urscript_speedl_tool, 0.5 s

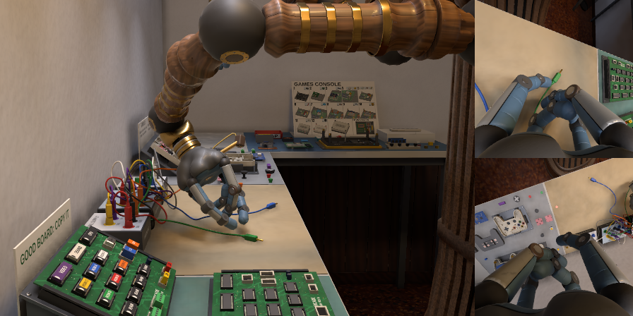R -43 15 1674, 7 99 -13, -87 0 -49, 0, tips 0 21 148, 20 0 179, 0 -24 105, -20 0 179. L -2 342 1136, 56 74 -37, 62 -67 -41, 0, tips 0 -20 149, 20 0 179, 0 24 107, -20 0 179. Base. Camera 383, 0 18 98, 100 0 0

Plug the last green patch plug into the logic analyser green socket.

speedl(in_tool([0.000, 0.000, 0.000, 0.00, 0.00, 0.00]), a=5) # right
rq_move(255) # right
set_thumb([0.000, -0.001, 0.002]) # right
set_index([0.000, 0.000, 0.000]) # right
set_middle([0.000, 0.000, 0.000]) # right
set_ring([0.000, 0.000, 0.000]) # right
speedl(in_tool([-0.007, 0.018, 0.067, -0.19, -0.04, 0.05]), a=5) # left
rq_move(255) # left
set_thumb([0.000, 0.000, 0.002]) # left
set_index([0.000, 0.000, 0.000]) # left
set_middle([0.000, 0.000, 0.000]) # left
set_ring([0.000, 0.000, 0.000]) # left
set_base([0.000, 0.000, 0.000])
